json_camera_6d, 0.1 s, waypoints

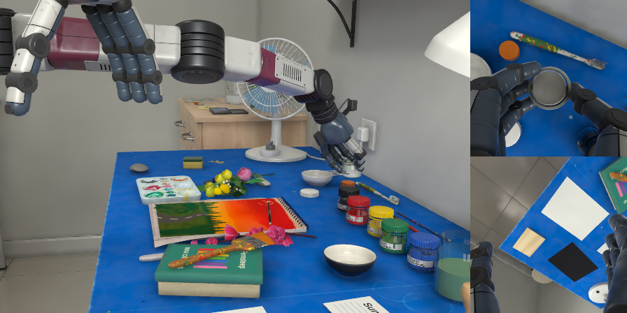R -148 -64 491, -1 98 21, 56 -17 81, 126, tips 0 -75 145, 23 74 147, 0 74 147, -23 74 147. L 283 16 1208, 48 74 47, 53 18 -83, 37, tips 0 29 144, 23 -17 146, 0 -26 146, -23 -20 146. Camera 351, 1 -98 -21
{"right": {"position": [-0.148, -0.064, 0.491], "rotation": [-0.832, -0.123, 0.542, 0.555, -0.167, 0.815], "gripper": 0.126, "thumb": [0.000, -0.075, 0.145], "index": [0.023, 0.074, 0.147], "middle": [0.000, 0.074, 0.147], "ring": [-0.023, 0.074, 0.147]}, "left": {"position": [0.283, 0.016, 1.208], "rotation": [0.700, -0.643, 0.309, 0.530, 0.179, -0.829], "gripper": 0.037, "thumb": [0.000, 0.029, 0.144], "index": [0.023, -0.017, 0.146], "middle": [0.000, -0.026, 0.146], "ring": [-0.023, -0.020, 0.146]}}

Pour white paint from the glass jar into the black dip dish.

{"right": {"position": [-0.149, -0.065, 0.491], "rotation": [-0.832, -0.122, 0.542, 0.555, -0.168, 0.814], "gripper": 0.126, "thumb": [0.000, -0.075, 0.145], "index": [0.023, 0.074, 0.147], "middle": [0.000, 0.074, 0.147], "ring": [-0.023, 0.074, 0.147]}, "left": {"position": [0.277, -0.006, 1.177], "rotation": [0.764, -0.615, 0.193, 0.391, 0.204, -0.897], "gripper": 0.023, "thumb": [0.000, 0.016, 0.141], "index": [0.023, -0.011, 0.144], "middle": [0.000, -0.020, 0.145], "ring": [-0.023, -0.012, 0.144]}}
